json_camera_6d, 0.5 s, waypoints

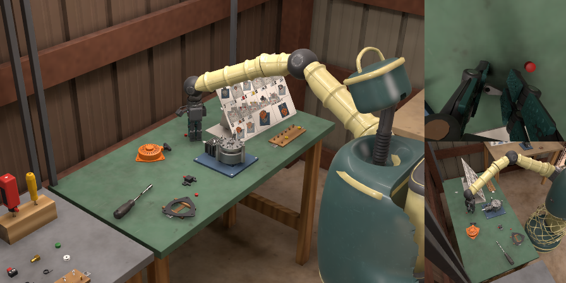R -75 -28 2549, 0 86 50, -19 -49 85, 28. Base. Camera 1279, 0 -86 -50
{"arm": {"position": [-0.075, -0.028, 2.549], "rotation": [-0.981, 0.099, -0.167, -0.194, -0.494, 0.848], "gripper": 0.028}, "base": [0.000, 0.000, 0.000]}

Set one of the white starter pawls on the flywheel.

{"arm": {"position": [-0.075, -0.043, 2.540], "rotation": [-0.981, 0.099, -0.167, -0.194, -0.495, 0.847], "gripper": 0.023}, "base": [0.000, 0.000, 0.000]}
